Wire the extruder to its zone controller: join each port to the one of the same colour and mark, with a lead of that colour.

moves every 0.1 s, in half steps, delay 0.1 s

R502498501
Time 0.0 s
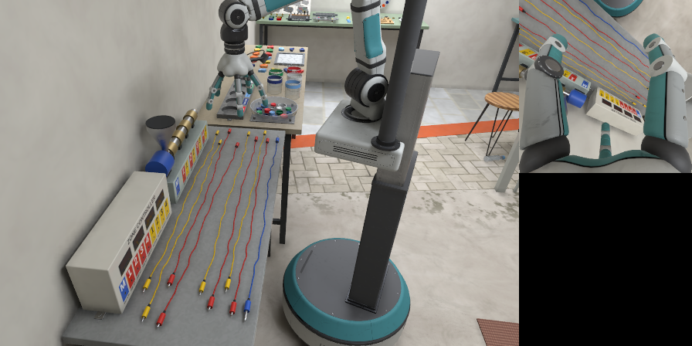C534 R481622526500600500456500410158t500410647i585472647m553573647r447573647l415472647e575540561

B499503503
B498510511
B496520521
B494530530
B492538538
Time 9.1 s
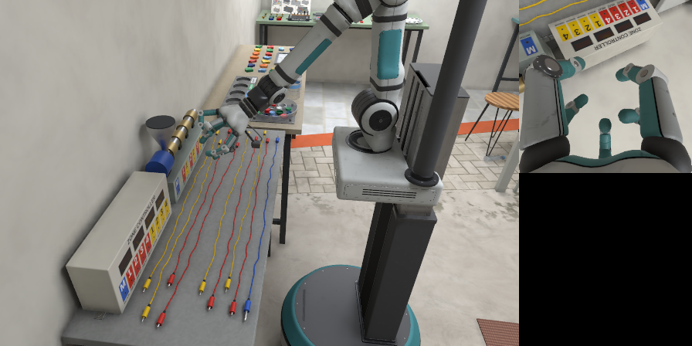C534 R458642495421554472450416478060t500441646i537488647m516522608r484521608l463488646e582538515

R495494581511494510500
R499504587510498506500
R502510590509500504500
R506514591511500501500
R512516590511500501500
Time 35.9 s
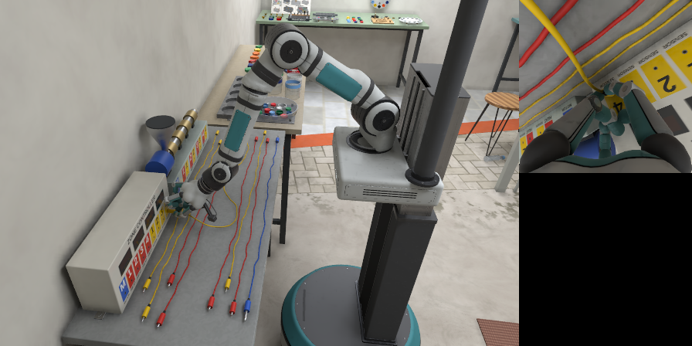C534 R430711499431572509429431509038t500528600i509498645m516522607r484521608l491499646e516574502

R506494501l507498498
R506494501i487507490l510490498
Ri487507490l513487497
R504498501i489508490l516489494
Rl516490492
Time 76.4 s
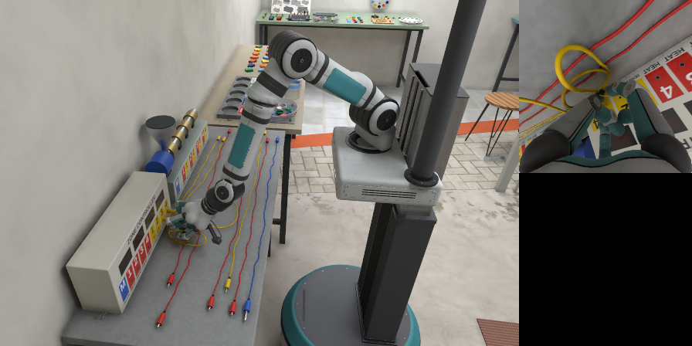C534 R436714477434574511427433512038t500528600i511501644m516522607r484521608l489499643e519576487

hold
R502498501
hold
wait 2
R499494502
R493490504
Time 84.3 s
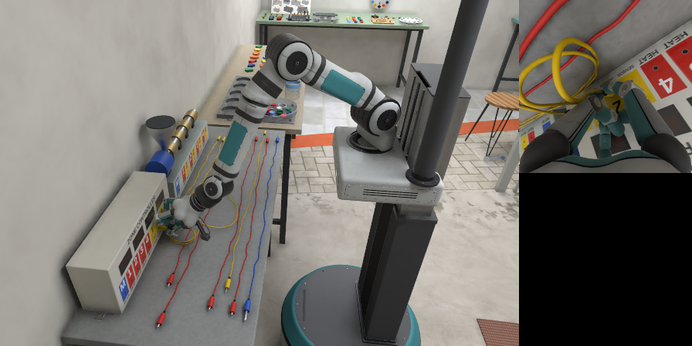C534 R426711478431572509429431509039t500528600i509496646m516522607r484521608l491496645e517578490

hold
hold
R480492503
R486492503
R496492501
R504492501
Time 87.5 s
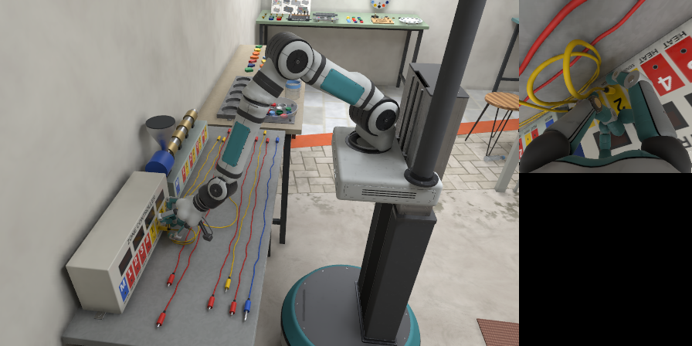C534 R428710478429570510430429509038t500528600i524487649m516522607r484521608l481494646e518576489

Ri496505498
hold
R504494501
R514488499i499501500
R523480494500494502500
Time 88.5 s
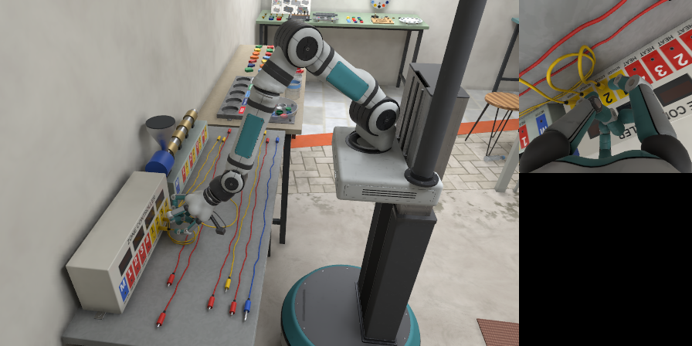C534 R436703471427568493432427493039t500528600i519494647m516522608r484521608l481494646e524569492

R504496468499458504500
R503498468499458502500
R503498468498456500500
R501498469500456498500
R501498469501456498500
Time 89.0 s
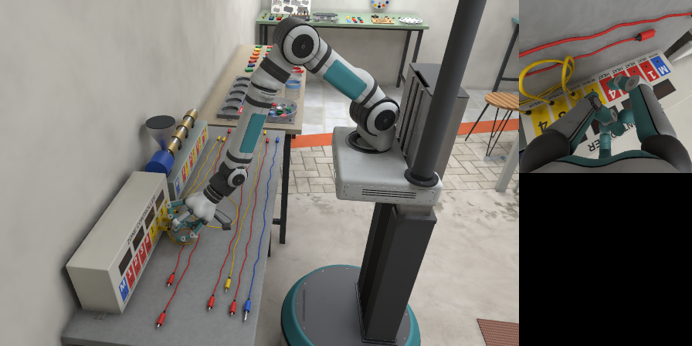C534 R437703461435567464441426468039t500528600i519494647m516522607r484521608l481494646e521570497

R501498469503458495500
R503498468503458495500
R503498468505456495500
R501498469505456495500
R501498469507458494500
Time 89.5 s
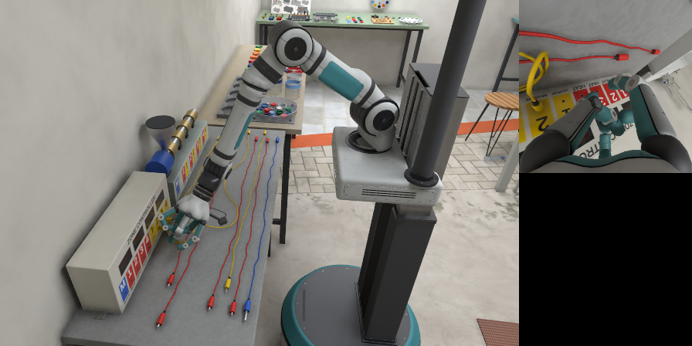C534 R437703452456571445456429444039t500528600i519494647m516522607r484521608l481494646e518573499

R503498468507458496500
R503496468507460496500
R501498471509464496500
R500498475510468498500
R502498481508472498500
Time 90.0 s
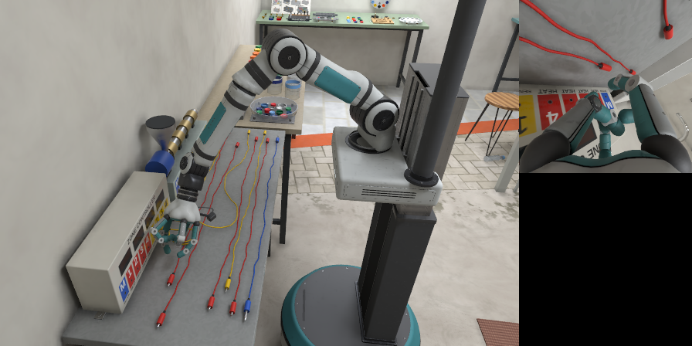C534 R437703443481577439477436427039t500528600i519494647m516522608r484521608l481494646e514578497

R502496485504478499500
R503498489504484499500
R502498493504488499500
R501498496
R502498500500498500500
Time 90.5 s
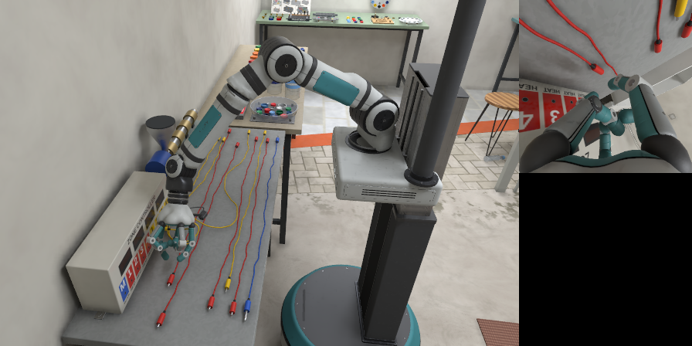C534 R438703439492580440489440421039t500528600i519494647m516522607r484521608l481494646e513581495

hold
hold
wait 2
R500506498496500501500
R499518494490500502500
R495536489484500504500
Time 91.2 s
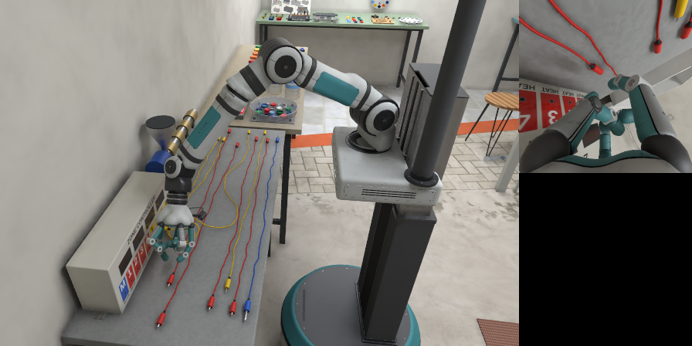C534 R437705438492579439490438422039t500528600i519494647m516522607r484521608l481494646e511584495

R490548486478500503500
R493552489482500502500
R495546495488502503500
R490528500492508502500
R484512504496514501500
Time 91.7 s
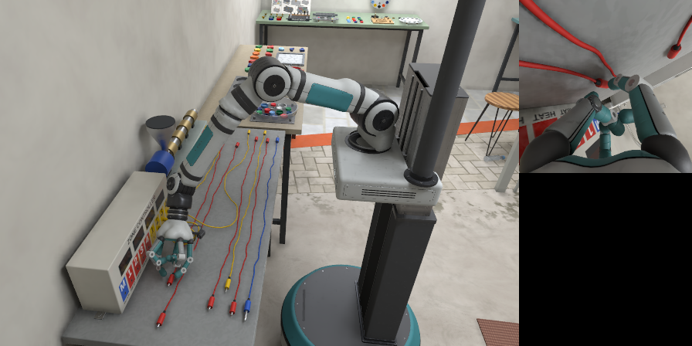C534 R435717435490569428491428432039t500528600i519494647m516522607r484521608l481494646e505596496

R480502503500516500500
R482500502500516500500
R492498502500512502500i500499500
R503500503
R504502501500502500500i500498500
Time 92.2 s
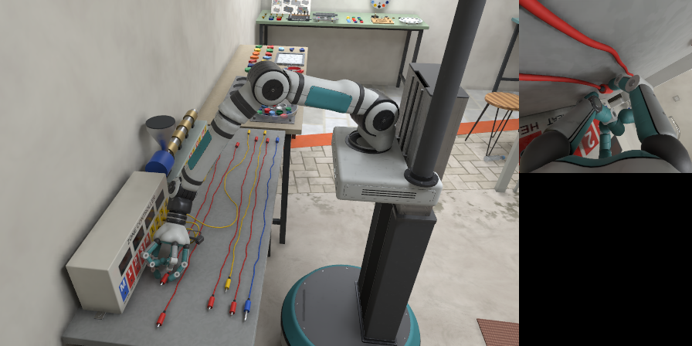C534 R431718435481569430483427434039t500528600i519495647m516522608r484521608l481494646e506596495

R504502501i500497500l500499501
Ri501495500l499498501
Ri502494501l499496502
Ri503493502l499495502
Rl498494502
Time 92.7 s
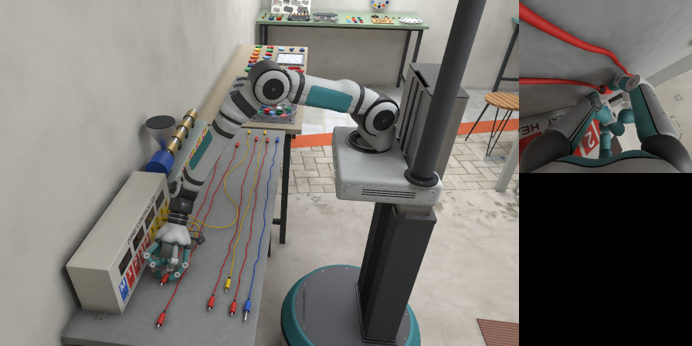C534 R431718435481568430482427434039t500528600i519494646m516522607r484521608l481495647e506596495

Ri489500500l511500499
Ri486503496l520505488
Ri488503496
R502502501i494498498l513503490
R502500501i493496498l510500494
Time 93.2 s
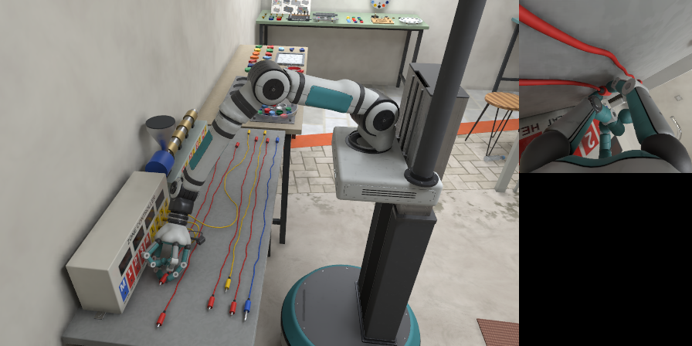C534 R431719436481569430482427434039t500528600i515497647m516522607r484521608l490498643e505596495

Rl507498496
Rl507498497
Ri493495497l506499497
Ri494495498
hold
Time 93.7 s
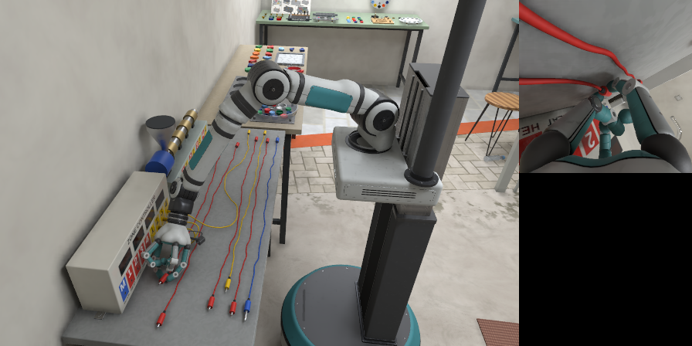C534 R431719435481568430482427434038t500528600i515496647m516522607r484521608l489498643e505596495

hold
Ri481505489l518505487
Ri480505488l519505486
Rl518504487
Ri481503488l517500489
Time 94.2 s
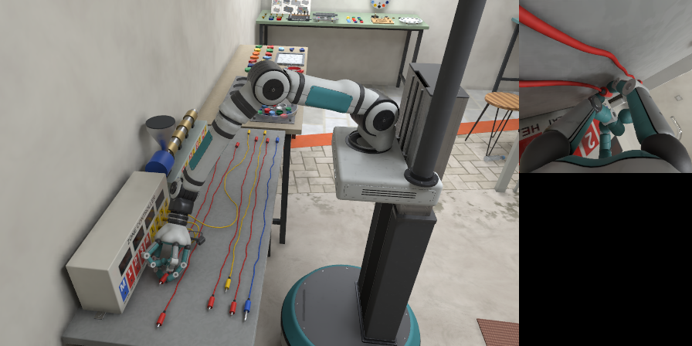C534 R431719436481569430482427434039t500528600i514498646m516522608r484521608l490502641e505597495

Rl516497490
Ri481503488l515497491
hold
hold
hold
R502482501500502500500
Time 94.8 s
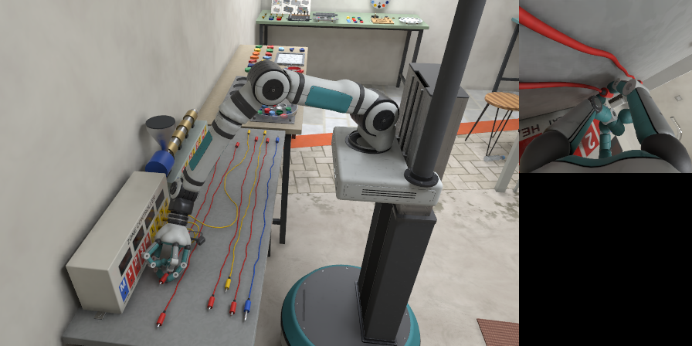C534 R431719436481569430482427434039t500528600i514498646m516522607r484521608l490502641e505597495

R502468501498506500500
R504456499497518503500
R506454499495530503500
R508464498493536504500
R508480498493540504500
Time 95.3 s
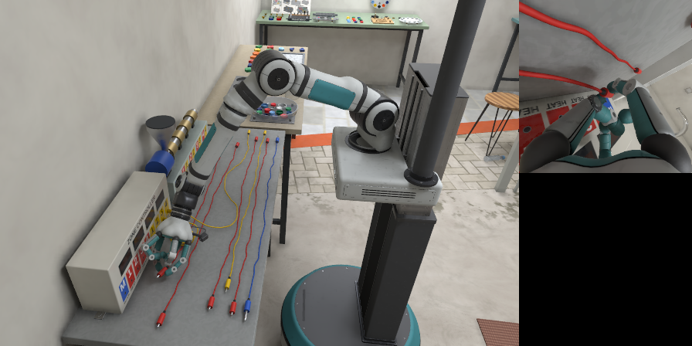C534 R431710435468566432472425440039t500528600i514498646m516522607r484521608l490501641e511586494

R508492498495542503500
R508494498495540503500
R506496501497540503500
R504496499499540502500
R506496499500540500500
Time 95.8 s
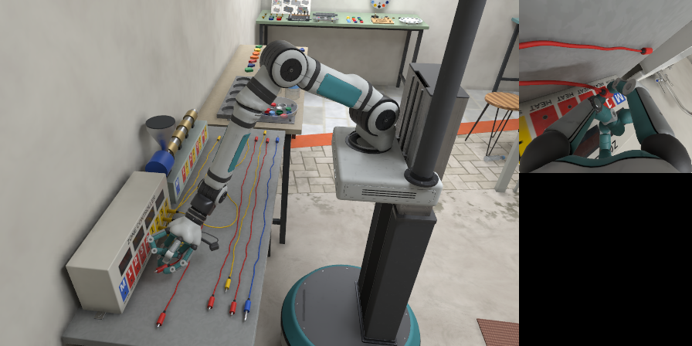C534 R432708435443562446455422457039t500528600i514498646m516522607r484521608l490501641e516581486

R506494499500540498500
R506494499501538498500
R506496499503536497500
R504496499503536495500
R502496500502536493500
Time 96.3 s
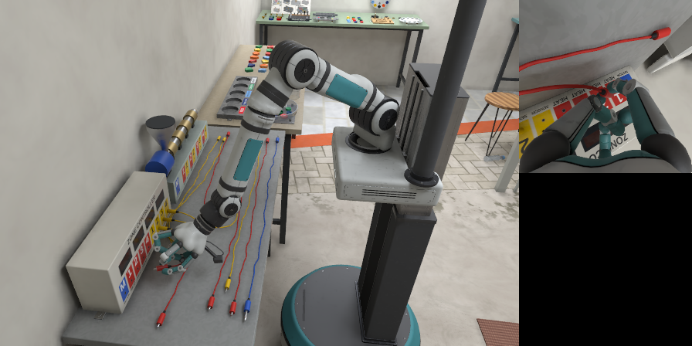C534 R433708435430564468442423473039t500528600i514498646m516522607r484521608l490501641e521579479

R502498500502534491500
R502498500500532492500
R500502500500532492500
R496508499502532491500
R492518500502528493500
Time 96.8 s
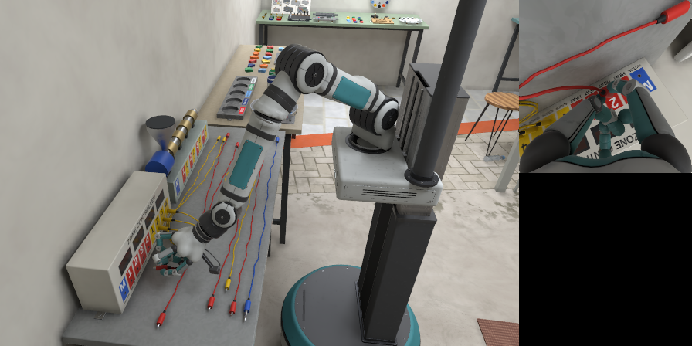C534 R432708434429570493430429494039t500528600i514498646m516522607r484521608l490501641e524581471

R488524503501522494500
R487524505499514496500
R489516505
R495508503500502500500
hold
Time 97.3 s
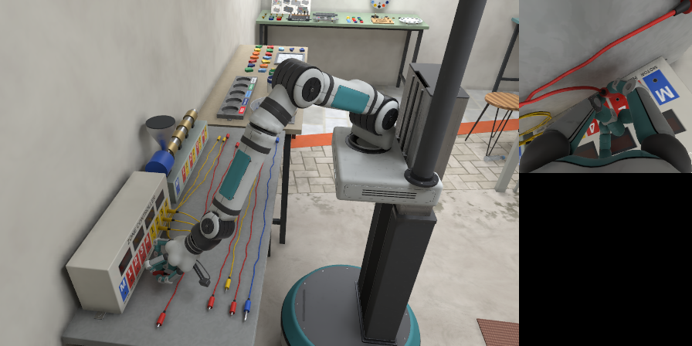C534 R429714435432573503427432504038t500528600i514498646m516522608r484521608l490501641e522587469

hold
R500496502
hold
hold
hold
R499494502
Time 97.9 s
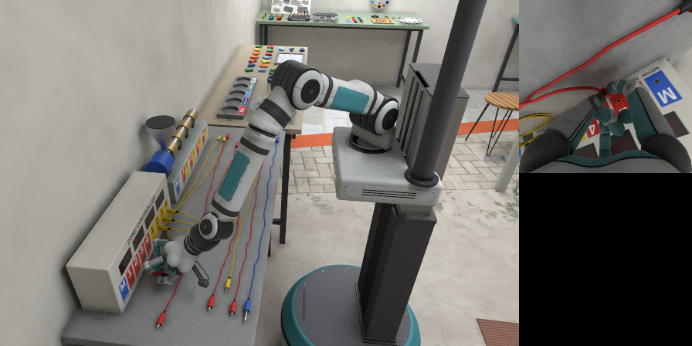C534 R429715435432573503427432504039t500528600i514498646m516522607r484521608l490501641e522588469

R493488504
R484482504
R479482505
R476486504
R478490503
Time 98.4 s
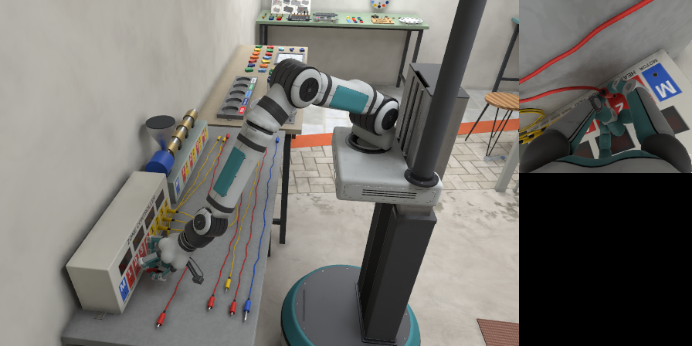C534 R423711435432573503427432504039t500528600i514498646m516522607r484521608l490501641e521587470

R483494504
R487496505
R493498504
R495496503
R494496501
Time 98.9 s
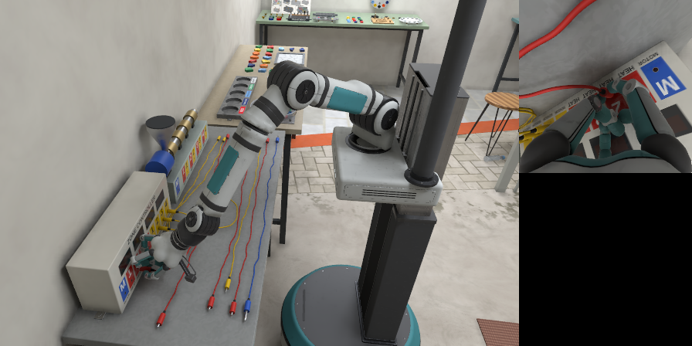C534 R420711436432573503427432504039t500528600i514497646m516522607r484521608l491501641e519589471

R494496501
R495498503
hold
hold
hold
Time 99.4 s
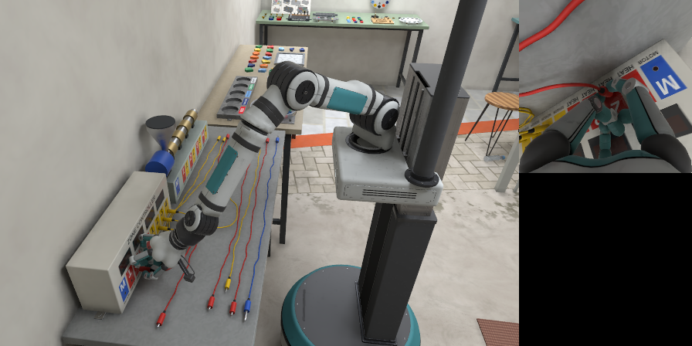C534 R419711436432573503427432504039t500528600i515495647m516522608r484521608l491499642e519589471

R495496503
R490494502
R488496503
R488496503
R488496503
hold
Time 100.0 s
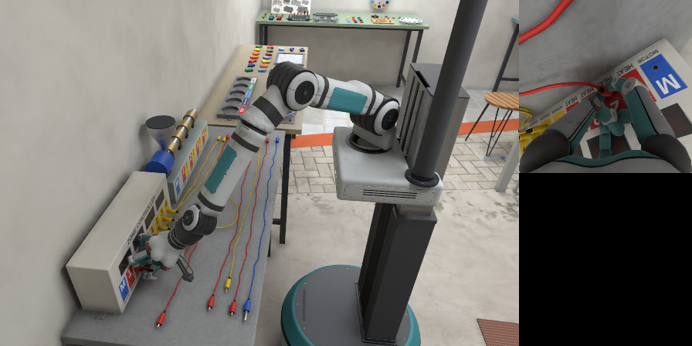C534 R418711436432573504427432504038t500528600i515494647m516522607r483521608l491497642e519590471

hold
Ri507498500l490497500
R491496504i510497500
Ri510497499l490498500
Ri506498501r500501500l490498499
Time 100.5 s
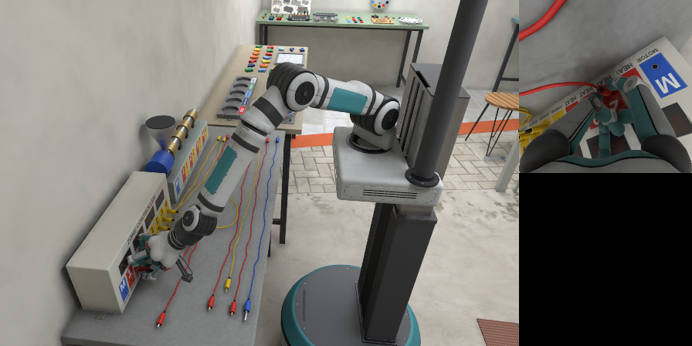C534 R418710436431572504428431504038t500528600i521492646m516522607r483520607l485494641e519590471

Ri499500501l491497500
Ri495501501l494498500
Rl497499501
Ri496501500l500500501
hold
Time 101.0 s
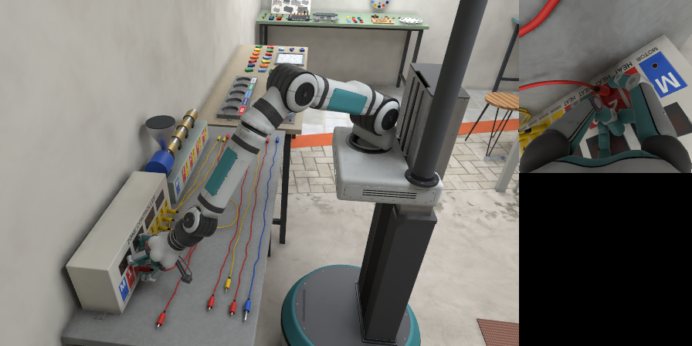C534 R417710436430571505429430504038t500528600i520492647m516522608r483519607l475492641e519590471

hold
R501498504499498496500
R509500502500502498500
R520502499500506498500
R530502497498508500500
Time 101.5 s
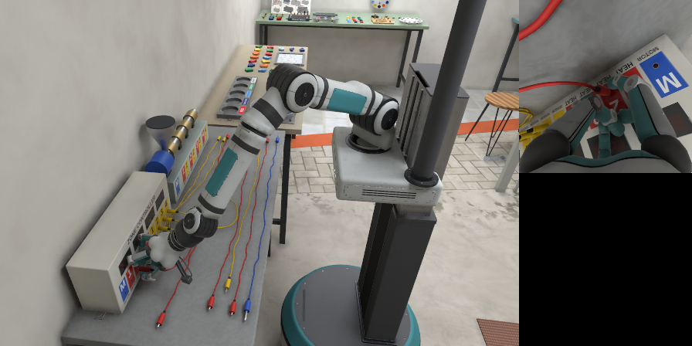C534 R419711436430571507429430506038t500528600i519492647m516522607r483521607l476492642e519590470

R528498497499506502500i501501500l502500503
R520498497500504502500i502501499l503501503
Rl503501503
R505500503l502501502
hold
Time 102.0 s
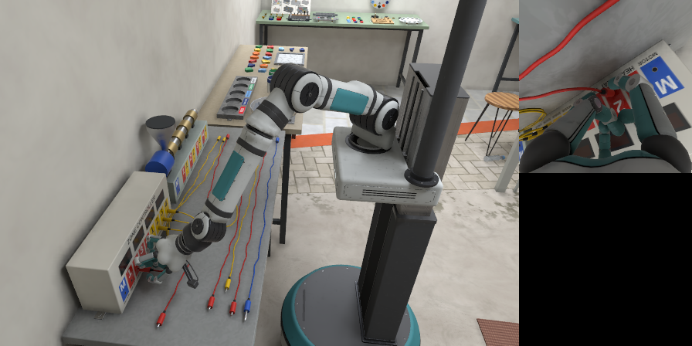C534 R423711435430570509430429509038t500528600i520493646m516522608r483521607l478493645e521589468

R502498501i501500500l500500501
Ri490504500l510503500
hold
Rl510503500
Ri489503497l511504498
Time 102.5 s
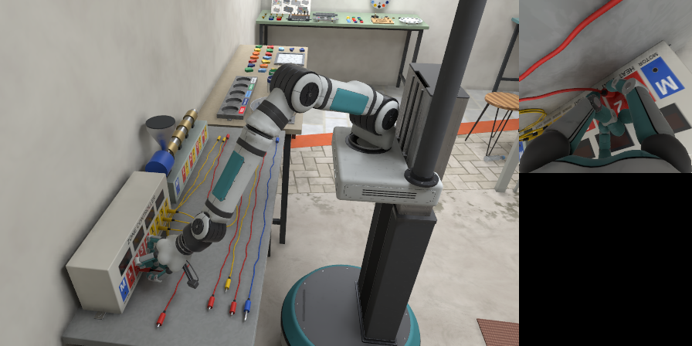C534 R423711435430570509430429509038t500528600i512496647m516522607r483521607l486495646e521589468

Rl512504497
Ri491503496l511504497
Ri487504493l513505494
Ri483505490l516506491
Ri481505489l520508486
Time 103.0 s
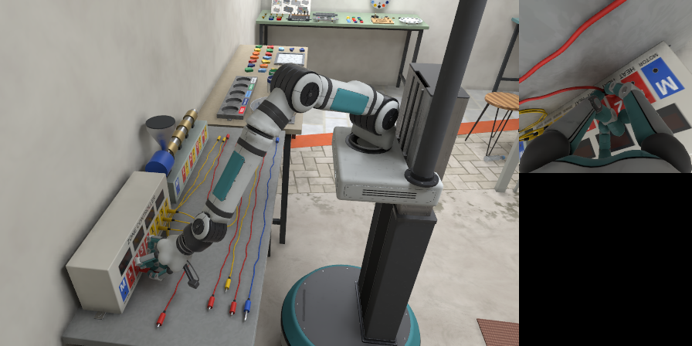C534 R423711435430571509430429509038t500528600i509498647m516522607r483521607l491497648e521589468

Ri480504486l520507486
Ri479503486
hold
hold
R492494502
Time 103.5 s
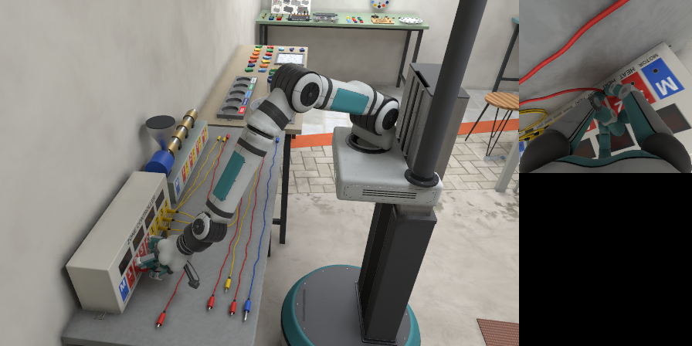C534 R424711435430571509430429509038t500528600i508499646m516522607r483521607l491499647e521589468

R488492503
R480490503
R474490504i495501497l507502495
R470492505i492504494l509505493
R467492506i488508491l512510491
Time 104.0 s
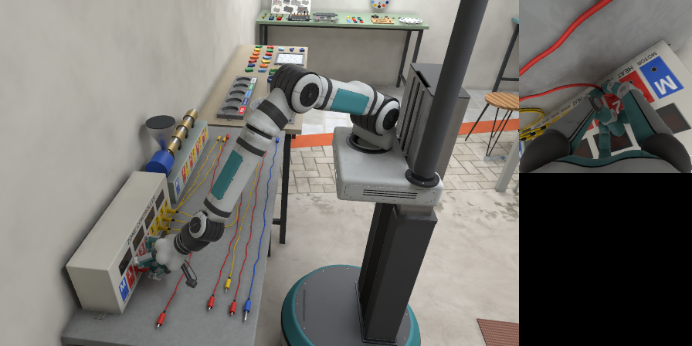C534 R421711434430571509429430509038t500528600i509492647m516522607r483521607l490490648e520590469

R469492508i485515488l512513491
R469492508i485521486
Ri485521487
hold
hold
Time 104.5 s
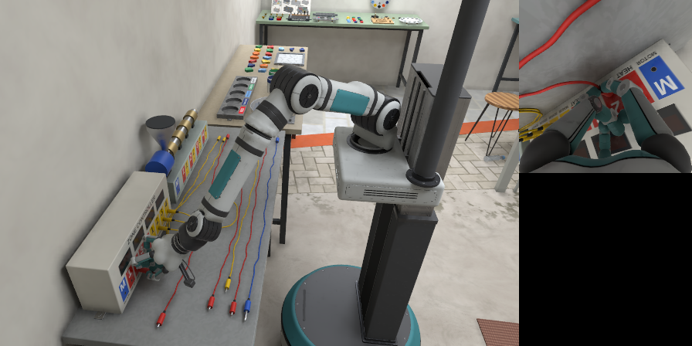C534 R421711434431572509429430509038t500528600i508491646m516522607r483521607l490489647e520591469

R467490508
R463486509
R462486512
R466490511
hold
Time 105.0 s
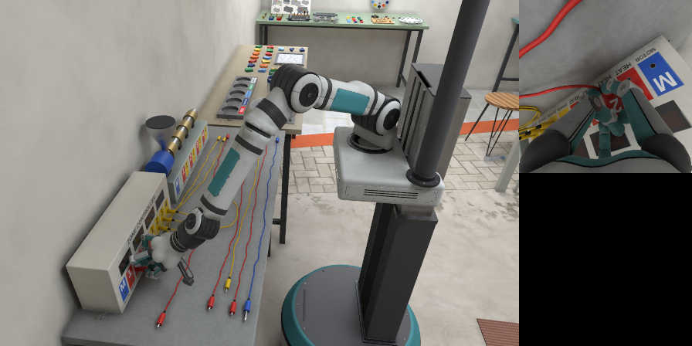C534 R420710435431572508429431509038t500528600i507492645m516522608r483521607l489489647e520590469

R465492509
hold
hold
R475494508
R485496506
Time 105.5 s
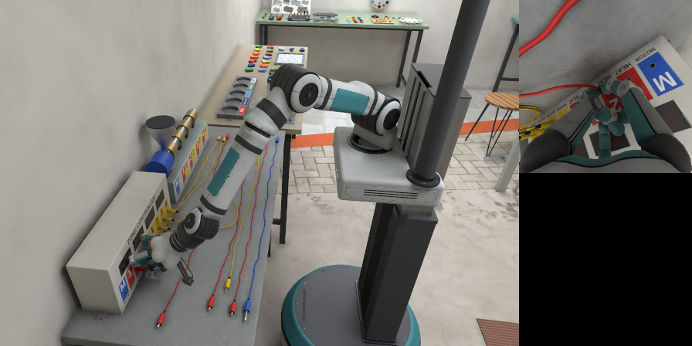C534 R420709435431572508429431509038t500528600i507492645m516522607r483521607l489489647e520590469

R497496505
R507494502
R509494502i495504498
R507492504i492502497
R505492503i488499496l512506492
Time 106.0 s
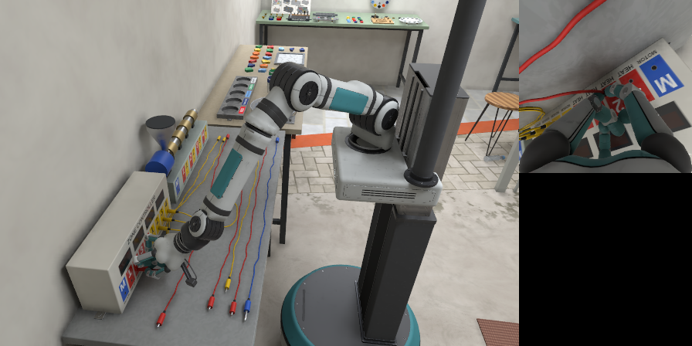C534 R422710435430571509430429509038t500528600i509499646m516522607r483521607l491500645e521588469

Ri484499493l510506492
Ri480498489l510506492
Ri479497487l511506491
Ri499494498l494498500
Ri509495501l491495501
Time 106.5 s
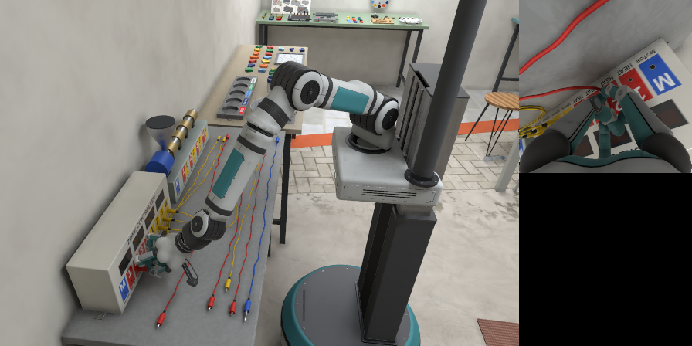C534 R423709434429570509430429509038t500528600i501495644m516522607r483521607l495506641e521588468

Ri511501502l492492501
Ri512505501l490493502
Ri512501501l494496502
Ri510498502l495496503
Ri506496502
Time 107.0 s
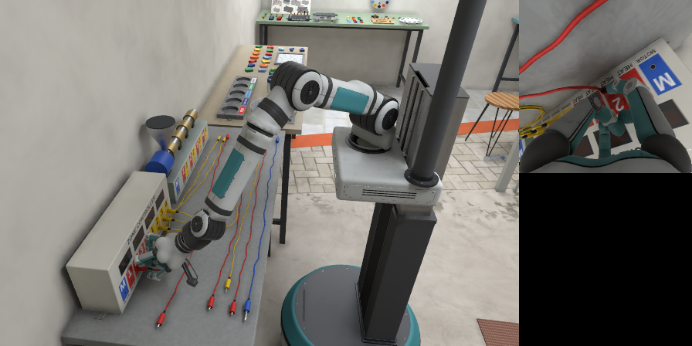C534 R423710435430570509430429509038t500528600i517496645m516522607r483521607l481496645e521588469

Ri502498501
hold
hold
R513490501
R526480498500496500500
R544470493500486502500
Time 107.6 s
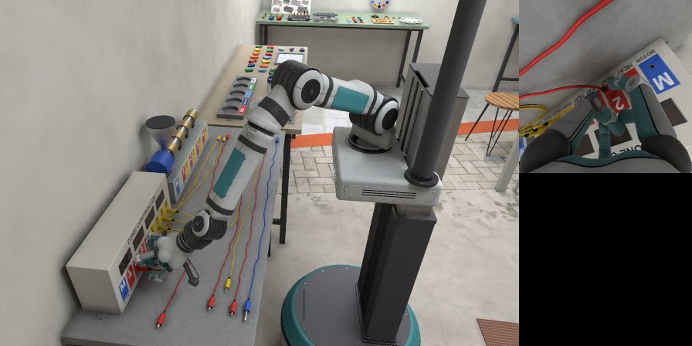C534 R425708434429570508430429508038t500528600i519494647m516522607r483521607l481494646e523586469

R558466492501476504500
R557472490499468504500
R551484489499462504500
R541492492499462504500
R535496491499462502500
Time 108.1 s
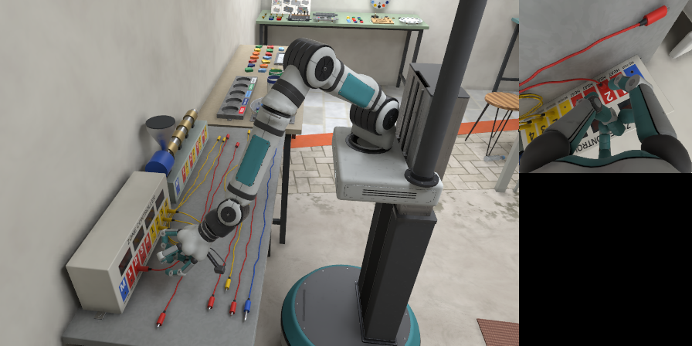C534 R439702431428567486434426488038t500528600i519494647m516522608r483521607l481494646e529574473

R533498490500462502500
R533498490500460502500
R533498492500460500500
R534498489500458498500
R534498489501456498500
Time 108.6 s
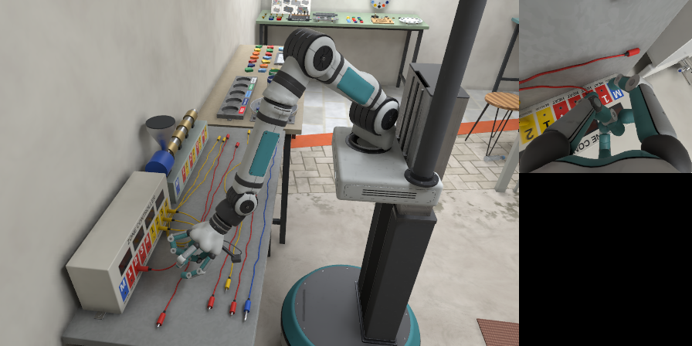C534 R448702427437567461443426464038t500528600i519494647m516522608r483521607l481494646e529570478

R534498489503456495500
R533498490503458495500
R534498487505458495500
R534498487505458495500
R534498487507458496500
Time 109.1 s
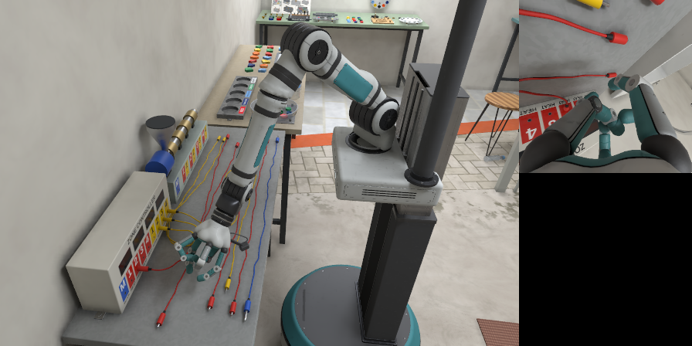C534 R457703423460572443459430441038t500528600i519494647m516522608r483521607l481494646e527569483

R533500490507458496500
R531500490509460496500
R531500490509464496500
R527498491507468496500
R523498494506472499500
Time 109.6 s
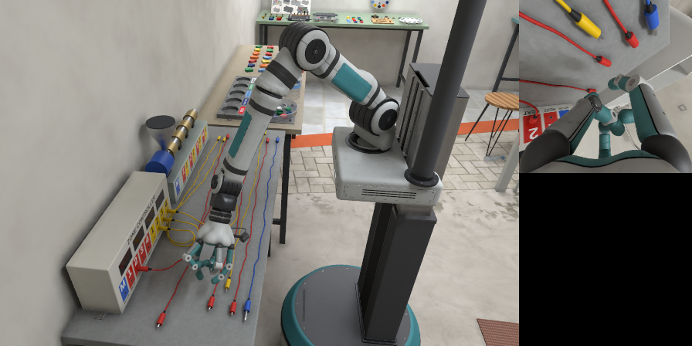C534 R466703420484578439480437425038t500528600i519494647m516522608r483521607l481494646e526569484

R517498496506478499500
R514498497504486499500
R508498498502492500500
R506498501502494500500
R504498501
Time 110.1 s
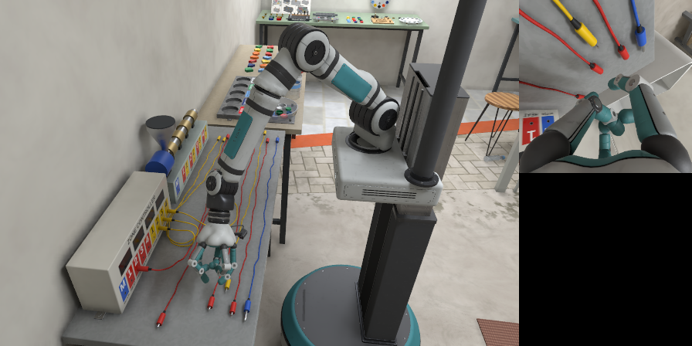C534 R469703419492580440490440421038t500528600i519494647m516522607r483521607l481494646e526570484

hold
hold
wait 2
R500506500496500501500
R500514498492500502500
R499528494488500501500
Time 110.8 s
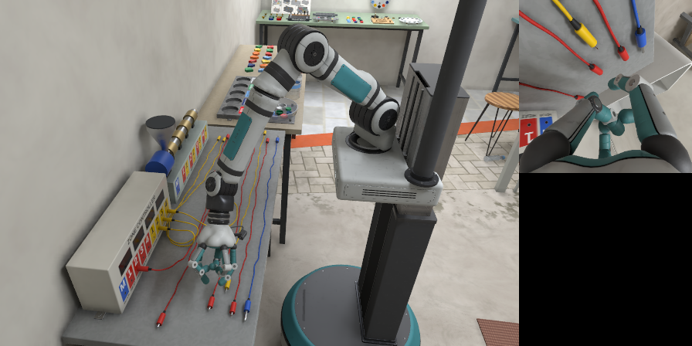C534 R469705419492578438490438422038t500528600i519494647m516522608r483521607l481494646e525571484

R496540491484502502500
R494546491484502504500
R494544493484500504500
R497536497488500503500
R500524498
